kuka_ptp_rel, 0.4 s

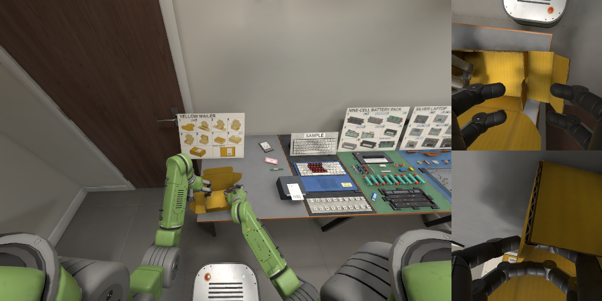R joints -29 -25 24 94 142 59 90, 496 -48 40, 73 7 -68, -27 94 -19, 4, tips 16 -12 132, 18 8 129, -18 5 130, -18 -5 130. L joints -5 -11 35 94 123 157 39, 438 124 115, 1 -17 -99, -12 98 -17, 50, tips 19 34 133, 18 -32 130, -18 -32 131, -18 32 131. Torso joints 789. Base. Camera 108 -1 813, 66 -1 -75, -1 -100 0

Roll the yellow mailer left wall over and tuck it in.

R: PTP_REL {A1 -0.01, A2 1.24, A3 -2.38, A4 1.43, A5 -0.02, A6 0.34, A7 -0.24}
R: GRIP(0.0)
L: PTP_REL {A1 15.15, A2 -4.52, A3 1.73, A4 -1.23, A5 11.74, A6 -6.33, A7 -6.98}
L: GRIP(47.8)
L: SET_thumb({thumb_x 0.0, thumb_y -0.4, thumb_z -0.3})
L: SET_index({index_x 0.0, index_y -0.9, index_z 0.1})
L: SET_middle({middle_x 0.0, middle_y -0.5, middle_z 0.2})
L: SET_ring({ring_x 0.0, ring_y 0.9, ring_z 0.1})
